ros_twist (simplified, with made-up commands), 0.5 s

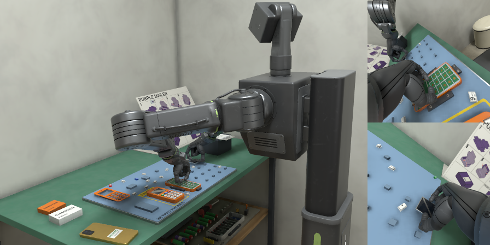R 475 -149 16, 1 14 -99, 100 -9 0, 20, tips 13 16 91, 14 60 92, 6 37 53, -8 34 48, -18 34 44. L 379 81 25, -3 3 -100, -3 100 4, 8, tips 15 -25 90, 15 -54 92, 5 -37 62, -8 -33 55, -18 -33 49. Base. Camera -352 1107 545, 56 -80 -23, -82 -57 -3

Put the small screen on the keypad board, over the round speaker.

right_twist: {linear: {x: -0.059, y: 0.199, z: 0.051}, angular: {x: 0.00, y: 0.00, z: 0.08}}
right_gripper: {position: 0.005}
right_thumb: {thumb_x: 0.000, thumb_y: 0.000, thumb_z: 0.000}
right_index: {index_x: 0.000, index_y: 0.000, index_z: 0.000}
right_middle: {middle_x: 0.000, middle_y: 0.000, middle_z: 0.000}
right_ring: {ring_x: -0.001, ring_y: 0.002, ring_z: -0.002}
right_little: {little_x: -0.001, little_y: 0.003, little_z: -0.003}
left_twist: {linear: {x: 0.122, y: 0.159, z: 0.024}, angular: {x: 0.05, y: -0.02, z: 0.22}}
left_gripper: {position: 0.006}
left_thumb: {thumb_x: 0.000, thumb_y: 0.000, thumb_z: 0.001}
left_index: {index_x: 0.000, index_y: 0.000, index_z: 0.001}
left_middle: {middle_x: -0.001, middle_y: 0.001, middle_z: 0.000}
left_ring: {ring_x: 0.000, ring_y: 0.000, ring_z: 0.000}
left_little: {little_x: 0.000, little_y: 0.000, little_z: 0.000}
cmd_vel: {linear: {x: 0.000, y: 0.000}, angular: {z: 0.000}}
